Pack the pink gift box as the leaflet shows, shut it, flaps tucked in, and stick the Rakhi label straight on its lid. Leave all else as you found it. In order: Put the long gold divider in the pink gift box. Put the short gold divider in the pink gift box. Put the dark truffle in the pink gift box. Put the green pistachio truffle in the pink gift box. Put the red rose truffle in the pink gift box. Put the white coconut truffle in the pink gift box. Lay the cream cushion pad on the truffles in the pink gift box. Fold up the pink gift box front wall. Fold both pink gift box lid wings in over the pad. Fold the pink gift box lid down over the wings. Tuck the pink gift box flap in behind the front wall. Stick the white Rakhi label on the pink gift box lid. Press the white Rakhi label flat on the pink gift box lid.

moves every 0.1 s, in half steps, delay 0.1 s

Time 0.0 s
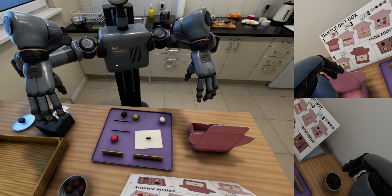C546 R429581318501600501527500404096t517487622i529606624m506607625r482607621e360586381 L544585344500600500472501596096t517513622i529394623m506393625r482393621e584584431

hold
R500494500 L500494500
R500482500e500482500 L500482500e500482500
R500466500e500466500 L500466500e500466500
R500452502e502458498 L500452502e500458498
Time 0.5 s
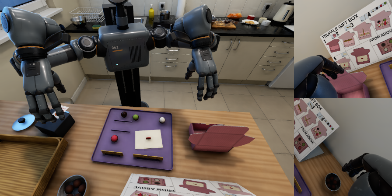C546 R429579318501600501527501404096t517487622i529606624m506607625r482607621e360584381 L544583344500600500472500596096t517513622i529394623m506393625r482393621e584582431

R500448502e502454498 L500448502e499456496
R500452500e500454500 L500452500e500454498
R500456500e500456500 L500456500e500454500
R500456500e500456500 L500458500e500454502
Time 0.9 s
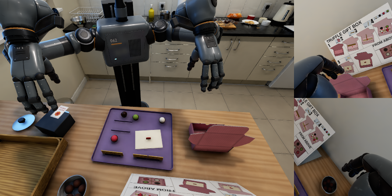C546 R429567318501600501527500404096t517487622i529606624m506607625r482607621e361574380 L544571344500600500472500596096t517513622i529394623m506393625r482393621e584572430

R500466500e498464502 L500466500e503462504
R500482500e495474505 L500482500e500474502
hold
L500500500
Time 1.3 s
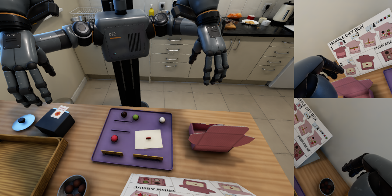C546 R429561318501600500527500404096t517487622i529606623m506607625r482607621e360566381 L544565344500600500472500596096t517513622i529394623m506393625r482393621e584564431

hold
hold
hold
hold
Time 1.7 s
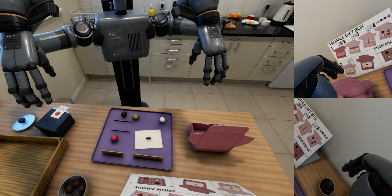C546 R429561318501600501527500404096t517487622i529606623m506607625r482607621e360566381 L544565344500600500472500596096t517513622i529394623m506393625r482393621e584564431

Lr501511502
Lr504542495
Lr505563468
Lr504552450
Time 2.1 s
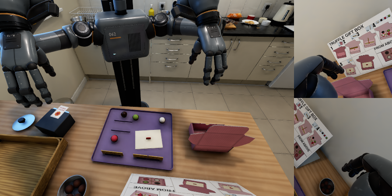C546 R429561318501600501527500404096t517487622i529606623m506607625r482607621e360566381 L544565344500600500472500596096t517513622i529394623m506393625r485422621e584564431

Lr501525456
hold
Lr500501493
Lm500501500r500499495
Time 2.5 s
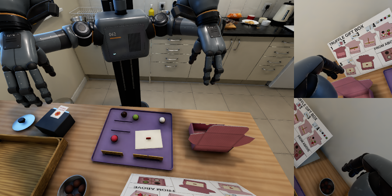C546 R429561318501600501527500404096t517487622i529606623m506607625r482607621e360566381 L544565344500600500472501596096t517513622i529394623m506393625r487461571e584564431

L495508495500502500500t500498501i500501500
L486522488500506500500t500492502i500504501m500504500r500500496
L479536479500510500500t500496501i500504501m500505500r500500499
L474546471500510500500t500496501i500503501m500501500
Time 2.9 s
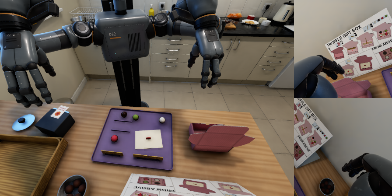C546 R429561318501600501527500404096t517487622i529606623m506607625r482607621e360566381 L542568342500600499475501597096t517508623i529397624m506396625r487460566e584565430

L471552468500508500500t500490502i500506502m500503501r500499499
L470554470500508500500t500497500i500504500m500503500r500499500
L470554470500508500500t500496500i500504500m500505500
L470554470498508500500t500499499i500502499m500504500r500500501
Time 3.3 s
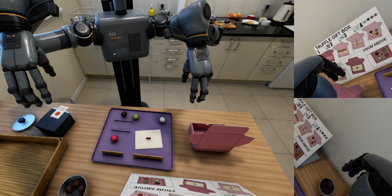C546 R429561318501600501527500404096t517487622i529606623m506607625r482607621e360566381 L536580335501600500482500598084t517502624i528403626m506400625r487459566e582570426

L470552470498508500500t500497500i500503500m500505500
L470554470500508502500t500496500i500504500m500505500
L470554470500508502500t500496500i500504500m500504500
L470554470500508500500t500496500i500504500m500505500
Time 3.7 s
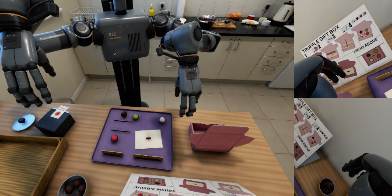C546 R429561318501600501527500404096t517487622i529606623m506607625r482607621e360566381 L529592328500600500488500599077t517499624i528406625m506405625r487459567e579576421

L470552470498506500500t500497500i500504500m500505500
L469552468498506500500t500496500i500504500m500505500
L471552468498506500500t500491500i499509500m500509500
L470554470500508500500t499496500i500504500m500505500e479516481
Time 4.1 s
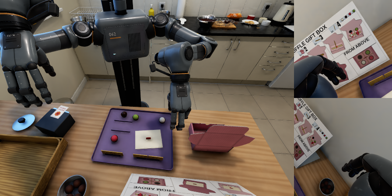C546 R429561318501600500527500404096t517487622i529606623m506607625r482607621e360566381 L522604321500600500493500600067t517494624i527412625m506411625r487459567e574581416

L470554472500508500500t499493500i499507500m500505500
L470552470498506500500t500497500m500505500
L470552470498506500500t500492500i499509500m500505500
L470552470498508500500t500497500i500505500m500506500
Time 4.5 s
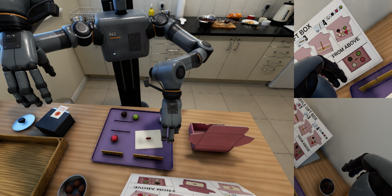C546 R429561318501600501527500404096t517487622i529606623m506607625r482607621e360566381 L517614315500600500498500600053t517488624i527419625m506418625r487459567e569585411

L470552470500508500500t500493500i499505500m500505500
L469552468500508500500t500496500i499506500m500506500
L469552468498508500500t500491500i499506500m500506500
L469552468498508500500t500495500i499507500m500506500
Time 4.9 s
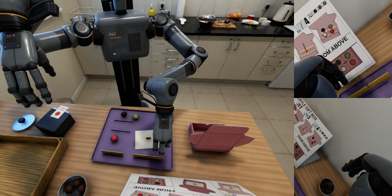C546 R429561318500600501527500404096t517487622i529606623m506607625r482607621e360566381 L509627307500600501505499600038t517481624i526427625m506425625r487459567e562590407

L472546472498508500500t500495500i499506500m500506500
L477536479498508500500t500495500m500506500
L484524488t500495499i500504499m500503499
L495508495t501487497i499507498m500506498r500500497
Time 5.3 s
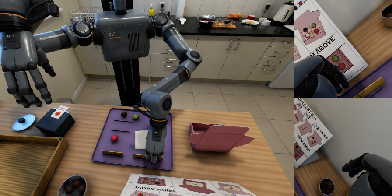C546 R429561318501600501527500404096t517487622i529606623m506607625r482607621e360566381 L503637301500600500511500599024t517474624i525434625m506433625r487459567e554593403

Lt500498499i500501499m500502499r500501500
Lt500502501i500498501m500500501r500500501
Li500496501
L500510500
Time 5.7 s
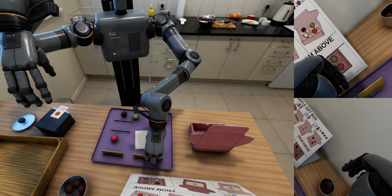C546 R429561318501600501527500404096t517487622i529606623m506607625r482607621e360566381 L503637301500600500511500599019t517471623i525435625m506435624r487460567e553593402

L502526502500502500500e500504502
L502538502
L502540502
L500530502
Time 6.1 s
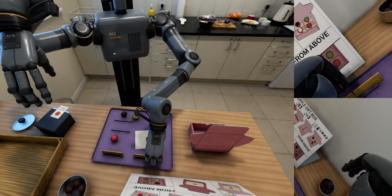C546 R429561318501600501527500404096t517487622i529606623m506607625r482607621e360566381 L503642301500600500511500599022t517472624i525434625m506434625r487460567e553595403

L500512500
hold
Lt500497500i500501500m500501500
Lt500493500i500505500m500506500
Lt500493500
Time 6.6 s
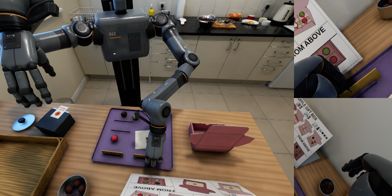C546 R429561318501600501527500404096t517487622i529606623m506607625r482607621e360566381 L503646301500600500511500599021t517472624i525434625m506435625r487459567e553596403

Lt500493500i499505500m500506500
Lt500494500i499505500m500506500
Lt500494500i499505500m500506500
Lt500494500i499506500m500506500
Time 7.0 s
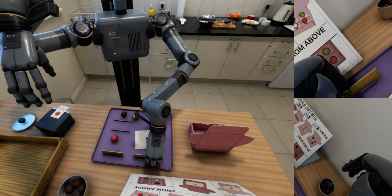C546 R429561318501600501527500404096t517487622i529606623m506607625r482607621e360566381 L503646301500600500511500599006t517464624i525440625m506442625r487459567e553596403

Lt500496499i499506499m500505499
Lt500496499i500501500m500502499
Lt501492497i500502499m500503498r500500498
Lt501491497m500503498r500500497
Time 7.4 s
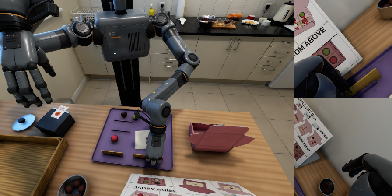C546 R429561318501600501527500404096t517487622i529606623m506607625r482607621e360566381 L503646301500600500511500599000t517461625i524445625m506446626r487459567e553596403

Lt501491497i500504499m500505498
L500488502r500500497
L501468504r500500497
L505438505
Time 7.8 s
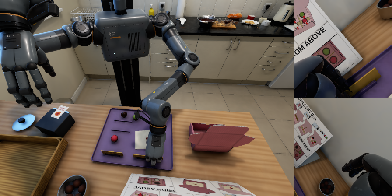C546 R429561318501600501527500404096t517487622i529606623m506607625r482607621e360566381 L503645301500600500511500599000t517460624i524445625m506445625r487459564e553596403

L510412511i500504498r500500497
L517396522e533456504
L529394534502498500500e544452514
L545402548r500499498
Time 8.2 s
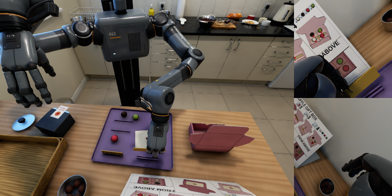C546 R429561318501600501527500404096t517487622i529606623m506607625r482607621e360566381 L505628304500600499511501599000t517460624i524445625m506446625r487459560e558590404

L561422562500498500500
L578452570500496502500
L592480570
L604504562504498501500
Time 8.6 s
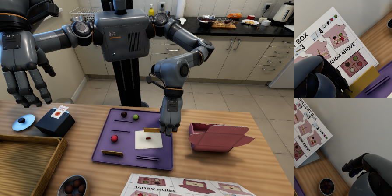C546 R429561318501600501527500404096t517487622i529606623m506607625r482607621e360566381 L518611316500600498509502600000t517460624i524445625m506446625r487458558e572584414

L608522552
L610532537504498499500e543488579
L614536525
L615532510502498502500
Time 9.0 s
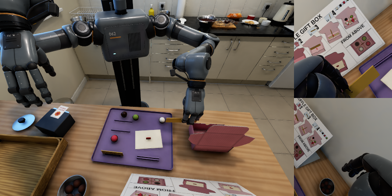C546 R429561318501600501527500404096t517487622i529606623m506607625r482607621e360566381 L538613327499600500508500600000t517460624i524445625m506446625r487458558e584582432

L617530498
L609534487500498498500
L596542477
L563546475500498498500
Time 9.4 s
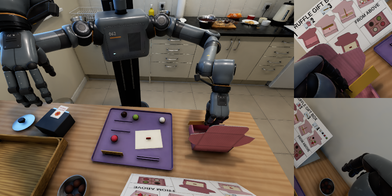C546 R429561318501600501527500404096t517487622i529606623m506607625r482607621e360566381 L567621328499600501507499600000t517460624i524445625m506446625r487458558e587581440

L528542480
L508528487
L501512496
hold
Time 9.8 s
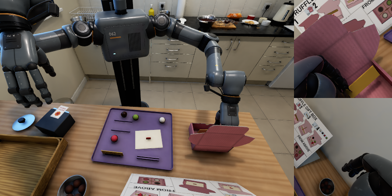C546 R429561318501600501527500404096t517487622i529606623m506607625r482607621e360566381 L576630324500600501506499600000t517460624i524445625m506446625r487458558e585585437

hold
L500502500498502498500
L500508502492508497500
L501518506486512498500
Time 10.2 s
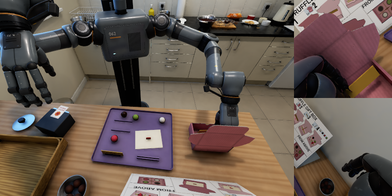C546 R429561318501600501527500404096t517487622i529606623m506607625r482607621e360566381 L576630324500600500506500600000t517460624i524445625m506446625r487458558e585585437

L501538506488510498500
L503556504492506499500
L500558502496504501500
L500548500
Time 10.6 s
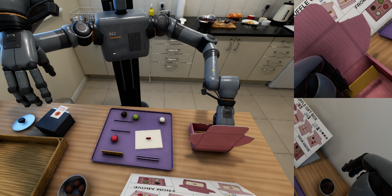C546 R429561318501600500527500404096t517487622i529606623m506607625r482607621e360566381 L576638324502600492514508599000t517460624i524445625m506446625r487458558e585589441

L500528498
hold
hold
hold
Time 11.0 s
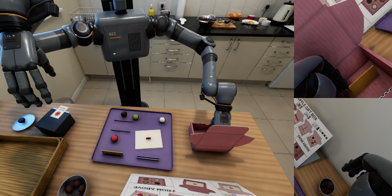C546 R429561318501600501527500404096t517487622i529606623m506607625r482607621e360566381 L576645324501600491514508599000t517460624i524445625m506446625r487458558e584592441

L498502502
L498506502t501494498i500503499m500504498
Lt500498500i500501500m500501500
Lt500501500i500499500m500499500
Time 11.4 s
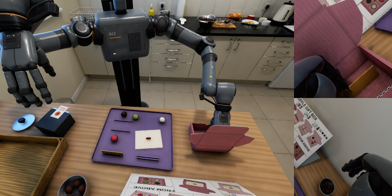C546 R429561318501600501527500404096t517487622i529606623m506607625r482607621e360566381 L576646324502600491514508599000t517460624i524445625m506446625r487458558e584592442

Lt500501500i500499500m500498500
Lt500502500i500498500m500498500
Lt500502500i500497500m500497500
Lt500506500i501495500m500494500r500500501
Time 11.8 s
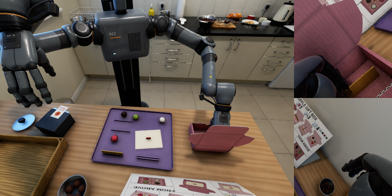C546 R429561318501600501527500404096t517487622i529606623m506607625r482607621e360566381 L576646324501600491514508599002t517462624i524443625m506444625r487458558e584592442

Lt500507499i501494499m500494499r500501504
Li500497499r500501506
Li500499500r500501506
Lt500501500
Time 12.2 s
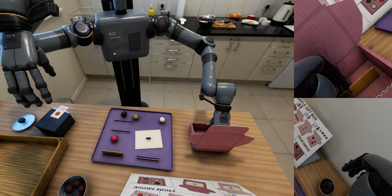C546 R429561318501600501527500404096t517487622i529606623m506607625r482607621e360566381 L576646324501600491514508599014t517468624i525437624m506438625r487459562e584592442

Lr500500502
Lr500500501
Lr500500501
hold
L500496500
L500480500
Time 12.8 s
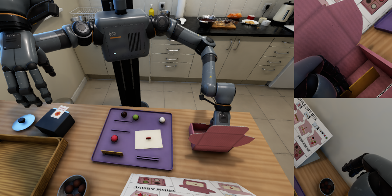C546 R429561318501600501527500404096t517487622i529606623m506607625r482607621e360566381 L576646324501600491514508599015t517469624i525438625m506438624r487460566e584592442

L500458500e509476505
L495434507
L482420513500498498500
L449432523499496496500
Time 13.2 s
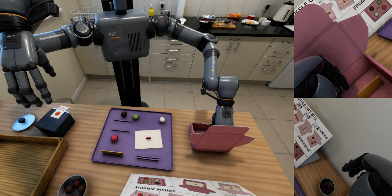C546 R429561318501600501527500404096t517487622i529606623m506607625r482607621e360566381 L575637325502600491514509599015t517469624i525438625m506438625r487460566e586588442

L412458534501496496500t500501500i500499500m500499500
L389480529501496496500
L381494516501496494500
L379504503501498494500
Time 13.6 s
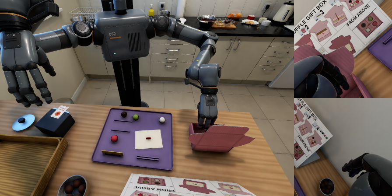C546 R429561318501600501527500404096t517487622i529606623m506607625r482607621e360566381 L555627331506599491511508599016t517470624i525437625m506437625r487460566e587586445

L378506493501498496500i500499500
L379508484501498496500e460530427
L382508480501500494500t500501500m500499500e451524420
L380510476503500494500e440524417
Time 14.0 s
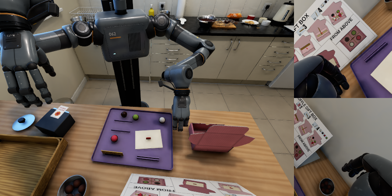C546 R429561318500600501527500404096t517487622i529606623m506607625r482607621e360566381 L529628329510599492509507599017t517470623i525436625m506437625r487460566e581593432

L383510474503500495500e432520419
L382512468501500496500e424514420
L384512466501500494500i500499500e419508422
L386512463501500496500e411502427
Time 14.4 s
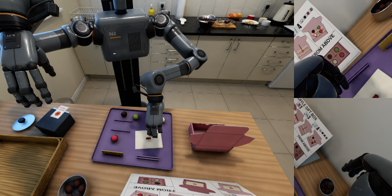C546 R429561318500600500527500404096t517487622i529606623m506607625r482607621e360566381 L503631322514599494509504599019t516471624i525436625m506436625r487460566e566597414

L388514461501500496500t500501500m500499500e404498437
L387514459501500496500e397492442
L387514457501500496500e392486450
L397516458501502496500e394484462
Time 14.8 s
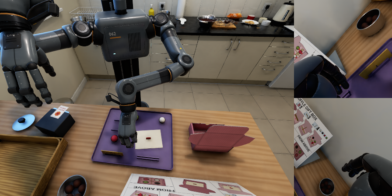C546 R429561318500600501527500404096t517487622i529606623m506607625r482607621e360566381 L478634313518598497509502600020t516471624i525435625m506435625r487460566e544596399

L408516460e397482472
L431514471500500498500
L457508482
L483506490500502500500
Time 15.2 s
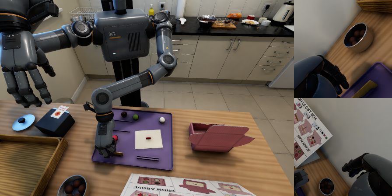C546 R429561318501600501527500404096t517487622i529606623m506607625r482607621e360566381 L459637306521598498509500600020t516472624i525435625m506435625r487460566e522592392

L497502496
hold
hold
L492508501
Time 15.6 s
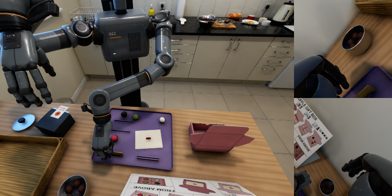C546 R429561318501600501527500404096t517487622i529606623m506607625r482607621e360566381 L458637305521598498510500599020t516472624i525435625m506435625r487460566e518592392

L484516502
L480526505500502500500
L484534504
L490536503500502500500
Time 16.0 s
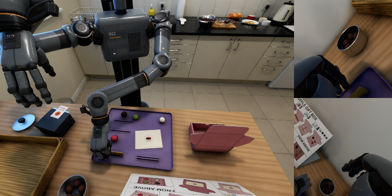C546 R429561318501600501527500404096t517487622i529606623m506607625r482607621e360566381 L455642306521598498511500599020t516472624i525435625m506435625r487460566e516593393

L498528502
L500514500
L500504500
hold
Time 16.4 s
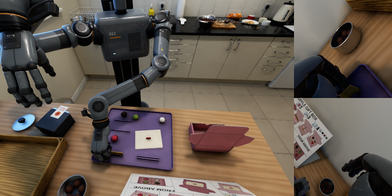C546 R429561318501600501527500404096t517487622i529606623m506607625r482607621e360566381 L454647306521598498512500599020t516472624i525435625m506435625r487460566e514595394

Lt500497500i500503500m500503500
Lt500495500i500505500m500505500
Lt500495500m500505500
Lt500495500i500505500m500505500
Lt500496500i500505500m500505500
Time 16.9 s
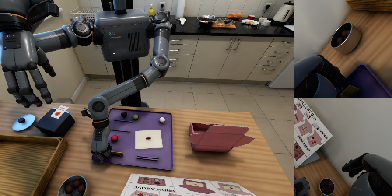C546 R429561318501600501527500404096t517487622i529606623m506607625r482607621e360566381 L454647306521598498512500599012t516468624i525439625m506439625r487460566e514595394

Lt500496500i500505500m500505500
Lt500496500i499506500m500505500
Lt500495500i499505500m500505500
Lt500495500m500504500
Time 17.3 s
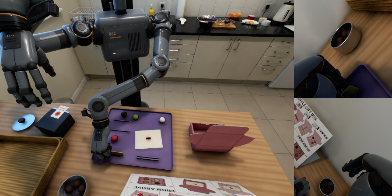C546 R429561318501600501527500404096t517487622i529606623m506607625r482607621e360566381 L454647306521598498512500599001t516463624i524445625m506445625r487460566e514595394

Lt501497499i500502499m500501499
Lt501494497i500504498m500502498r500500498
Lm500503498r500500497
Lt501492497i500505498m500504498
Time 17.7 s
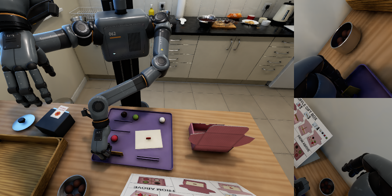C546 R429561318501600501527500404096t517487622i529606623m506607625r482607621e360566381 L454647306521598498512500599000t517462624i524446625m506446625r487460566e514595394

L500496500r500500497
L500480502
L502460502500502500500t501493499r500500497
L504434501500504500500
